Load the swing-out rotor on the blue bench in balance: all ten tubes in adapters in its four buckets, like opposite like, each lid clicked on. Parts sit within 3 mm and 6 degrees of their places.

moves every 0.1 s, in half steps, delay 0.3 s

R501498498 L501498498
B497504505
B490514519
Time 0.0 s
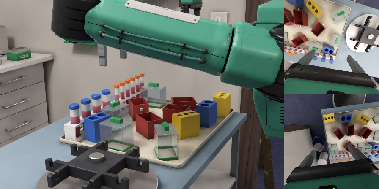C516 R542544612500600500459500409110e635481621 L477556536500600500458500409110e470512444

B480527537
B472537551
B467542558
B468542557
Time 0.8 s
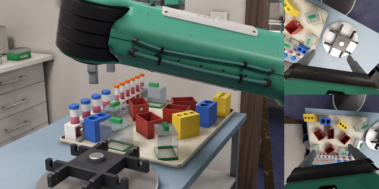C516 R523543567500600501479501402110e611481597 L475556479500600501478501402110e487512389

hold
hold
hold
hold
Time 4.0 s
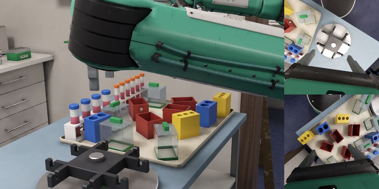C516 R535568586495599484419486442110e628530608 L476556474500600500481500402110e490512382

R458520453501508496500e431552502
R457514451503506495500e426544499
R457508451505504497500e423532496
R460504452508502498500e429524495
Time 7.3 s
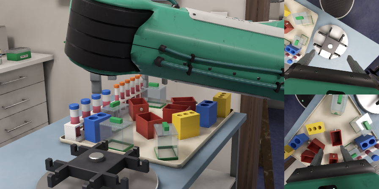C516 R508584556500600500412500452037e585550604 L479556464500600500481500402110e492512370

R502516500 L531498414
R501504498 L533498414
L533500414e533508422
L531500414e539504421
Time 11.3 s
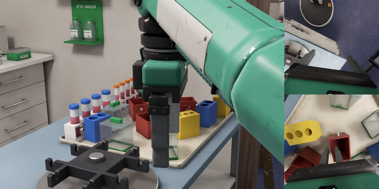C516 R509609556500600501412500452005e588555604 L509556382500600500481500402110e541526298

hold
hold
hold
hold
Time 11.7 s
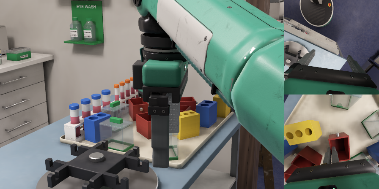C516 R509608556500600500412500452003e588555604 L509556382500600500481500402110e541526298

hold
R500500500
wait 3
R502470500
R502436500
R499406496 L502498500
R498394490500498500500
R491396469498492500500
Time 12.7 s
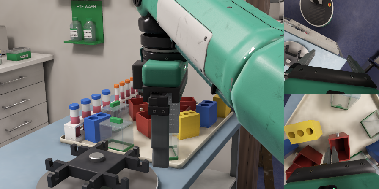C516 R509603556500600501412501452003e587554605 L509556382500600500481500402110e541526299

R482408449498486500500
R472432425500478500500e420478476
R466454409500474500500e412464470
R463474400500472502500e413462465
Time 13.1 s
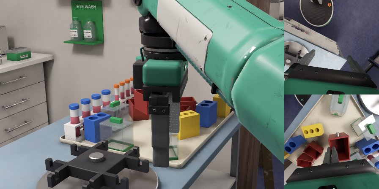C516 R507583551500600500415500448003e580550603 L509556382500600500481500402110e541526299

R463488398500472502500e411478456
R463500398498472500500e412480449
R461508398498472500500e417482448
R461508398498472500500
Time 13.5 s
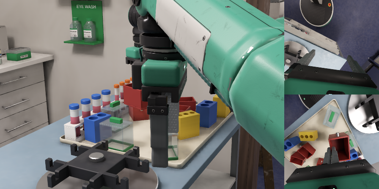C516 R498577528500600501428501430003e562543596 L509556382500600500481500402110e541526298

R463510400500472500500
R464522404500472502500
R468534411499476502500
R479542439498482500500
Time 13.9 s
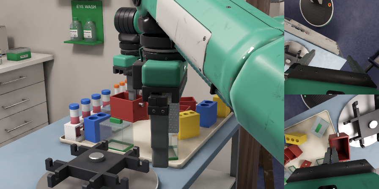C516 R490579510501600501442501419003e544541583 L509556382500600500481500402110e541526298

R491542471
R498528492
R500512500499500502500
R502502501
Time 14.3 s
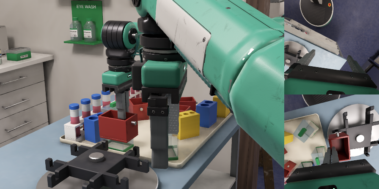C516 R485587496501600501453501412003e535545573 L508556382500600500481500402110e541526298

hold
hold
hold
hold
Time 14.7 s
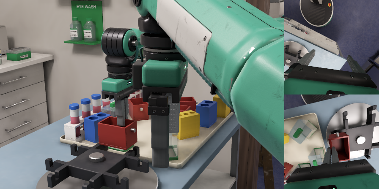C516 R485590496500600501453500412003e535546573 L509556382500600500481500402110e541526298

hold
hold
R502496501
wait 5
R499502506498498500500
R498508509
R500516508
R501524504
R502528501
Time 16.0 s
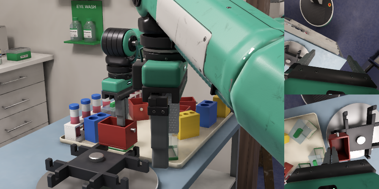C516 R485590497500600500454500411003e536547574 L509556382500600500481500402110e541526298

R502528500
R502528500
R502530501
R504530501
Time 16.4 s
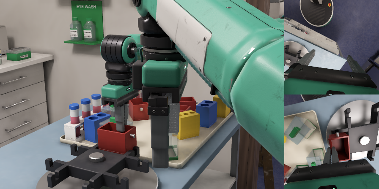C516 R484596497500600500454500411003e536550574 L509556382500600500481500402110e541526298

R504528501
R502524501
R502520501
R502510501
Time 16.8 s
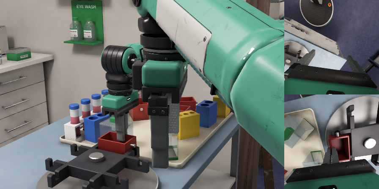C516 R485602497500600500454500411003e537553574 L509556382500600500481500402110e541526298

hold
hold
R502500501500500500511
hold
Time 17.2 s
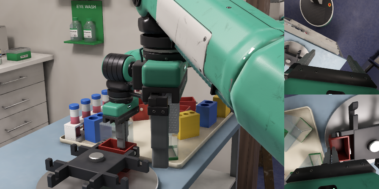C516 R484606497499600500454499411003e538554574 L509556382500600500481500402110e541526298

hold
hold
hold
hold
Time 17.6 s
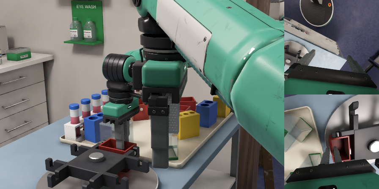C516 R485606497499600500454499411014e538555574 L509556382500600500481500402110e541526298

R502466501
R502434508500502500500
R503422536500508500500
R504434569500516500503
R503458598500524500500
R502482613500528498500
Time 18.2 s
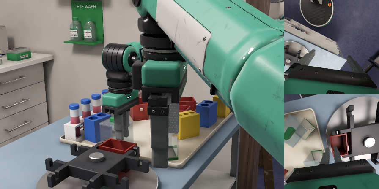C516 R485596500499600500452500412014e538550576 L509556382500600500481500402110e541526298

R504496618500530498500
R504498618500528500500
R505498616502528500500
R505498616502528500503
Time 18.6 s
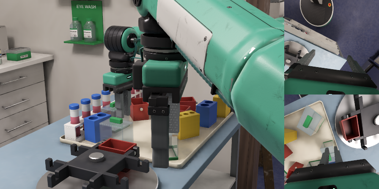C516 R485590522500600499436499423017e550547587 L509556382500600500481500402110e541526298

R503498616502530500500
R503498616500530500500e553490531
R503500616500528500500e547490526
R505498616502528500500e544490522
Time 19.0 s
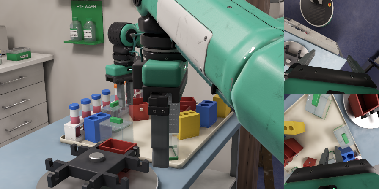C516 R485590546500600500422500438020e563545596 L509556382500600500481500402110e541526298

R505498614502528500500
R503498615500530502500
R503500615500530502500
R503502608502528500500
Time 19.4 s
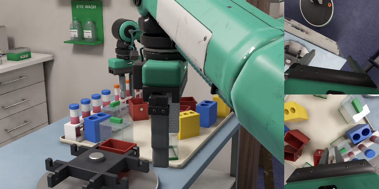C516 R485590570501600500410500456020e572543601 L509556382500600500481500402110e541526298

R504518577502518500500
R504532540502510500500
R503528514
R501512504
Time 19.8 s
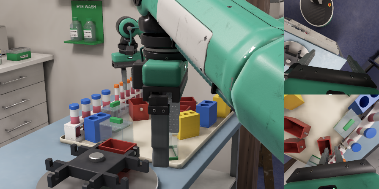C516 R485592592500600500404500473020e577543603 L509556382500600500481500402110e541526298

hold
R502498500
hold
hold
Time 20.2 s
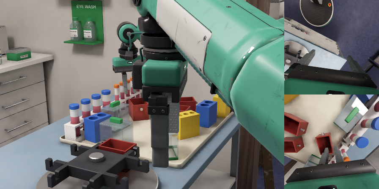C516 R485596594500600500403501475020e578544603 L509556382500600500481500402110e541526298

hold
hold
hold
R501498498
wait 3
R503522497500502500500
R505542497
R505548497
R503536497
R501532498
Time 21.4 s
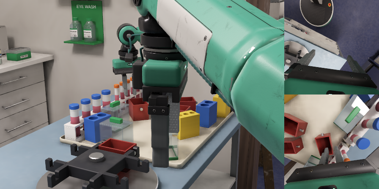C516 R486600593501600500403501476020e578546603 L509556382500600500481500402110e541526298

R502528500
R502516500
hold
hold
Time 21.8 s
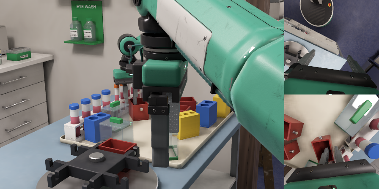C516 R486608593501600500403501476020e578548603 L509556382500600500481500402110e541526298

R502498500500500502479
hold
hold
hold
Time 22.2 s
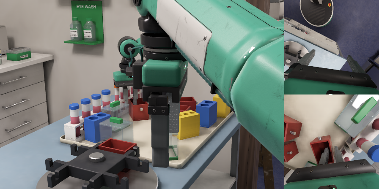C516 R486609593500600500403500476008e578549603 L509556382500600500481500402110e541526298

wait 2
R502466500
R501432498
R499400494500502500500
R497390486
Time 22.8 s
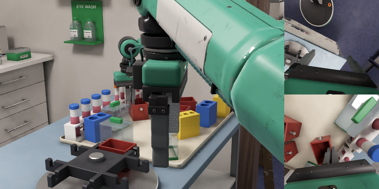C516 R486609593500600500403500475003e578548603 L509556382500600500481500402110e541526298

R489392464500506500500e471466492
R480406441500512500500e457470486
R470430419500516498500e445480478
R462454404500518500500e436486472
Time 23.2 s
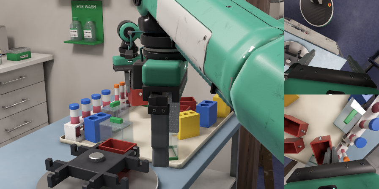C516 R485589592500600500403500477003e576542603 L509556382500600500481500402110e541526298

R461476396500518500500
R460484392500520500500
R462494392500520500500
R462502392500520500500
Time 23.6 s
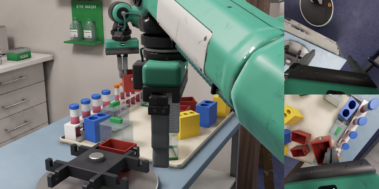C516 R478577574500600500401500489003e565539598 L509556382500600500481500402110e540526299

R462504394500520500500
R460504394500520500500
R462504392500520500500
R462504392500520500500
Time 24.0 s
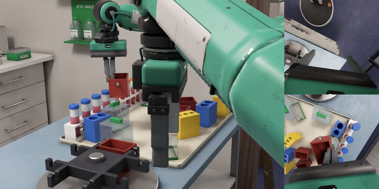C516 R470576552500600500400500503003e551539589 L509556382500600500481500402110e540526299

R462502394500520502500
R462502394500520502500
R462504394500520500500
R462504394500520500500
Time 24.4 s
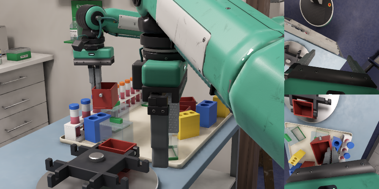C516 R461578529501600500402501518003e537540576 L509556382500600500481500402110e541526299

R460502394500520500500
R462504394500520502500
R463514398500520502500
R467524407500518502500
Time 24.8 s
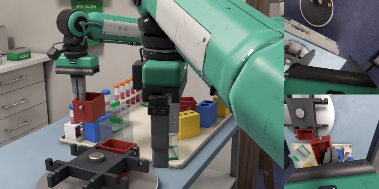C516 R452579507501600500405501532003e524540559 L508556382500600500481500402110e541526299

R478536435498514500500
R490542465
R498532492
R502512500500500500500
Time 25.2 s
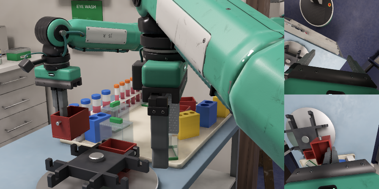C516 R444583486500600501411500545003e517541542 L508556382500600500481500402110e540526299

R502500501
hold
hold
hold
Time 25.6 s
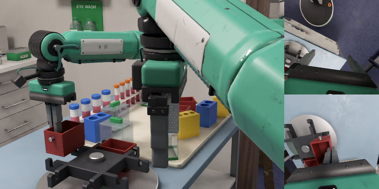C516 R443589484500600500412500547003e516543540 L509556382500600500481500402110e540526299

hold
hold
hold
R505496503
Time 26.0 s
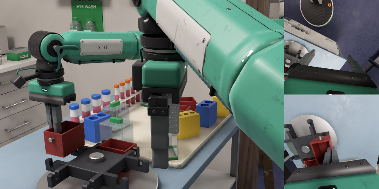C516 R443589483500600500412500547003e516543540 L509556382500600500481500402110e540526299

R505496505
hold
hold
hold
hold
